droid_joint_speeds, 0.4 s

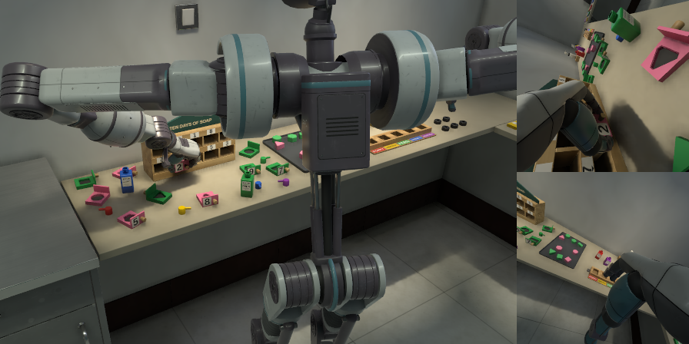R joints 81 122 -69 135 98 -41 1, 386 -513 326, -1 0 -100, 97 23 -1, 119, tips 21 -14 152, 30 130 154, 6 130 155. L joints 104 80 -124 125 19 -19 10, 543 329 51, 50 19 -85, -35 94 0, 30, tips 22 -24 153, 22 -94 154, 9 -55 78. Torso joints 509. Camera -1004 349 897, 85 -16 -49, -18 -98 2

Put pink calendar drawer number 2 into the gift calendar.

[0.00, 0.00, 0.00, 0.00, 0.00, 0.00, 0.00, 0.00, 0.000, 0.000, 0.000, 0.000, 0.000, 0.000, 0.000, 0.000, 0.000, 0.00, -0.01, 0.00, -0.01, 0.00, 0.01, 0.00, 0.74, -0.004, 0.072, 0.016, -0.010, -0.072, 0.015, 0.000, 0.000, 0.000, 0.000]
